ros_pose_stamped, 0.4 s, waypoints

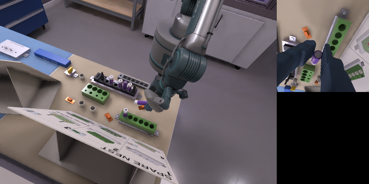R 622 -83 115, -2 -21 -98, 99 -10 0, 17. Base. Camera 950 -111 605, -61 -5 -79, -26 95 14
pose: {position: {x: 0.6215, y: -0.0827, z: 0.1146}, orientation: {x: 0.738, y: 0.667, z: -0.077, w: 0.072}}
gripper: {position: 0.0169}
base: {forward: 0.0000, left: 0.0000, turn_left: 0.000}

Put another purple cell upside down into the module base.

pose: {position: {x: 0.5763, y: -0.1534, z: 0.1543}, orientation: {x: 0.738, y: 0.665, z: 0.087, w: -0.079}}
gripper: {position: 0.0111}
base: {forward: 0.0002, left: 0.0000, turn_left: 0.000}
